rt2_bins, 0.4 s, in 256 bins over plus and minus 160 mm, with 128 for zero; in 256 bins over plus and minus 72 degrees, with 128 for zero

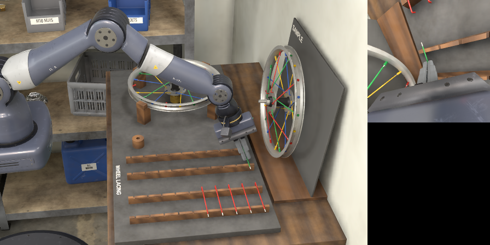R 735 -186 47, 34 -15 -93, -93 5 -35, 1. Base. Camera 334 -1432 1036, 14 82 -56, 98 -17 0

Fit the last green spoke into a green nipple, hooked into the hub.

0 124 150 154 129 132 136 254 128 128 128
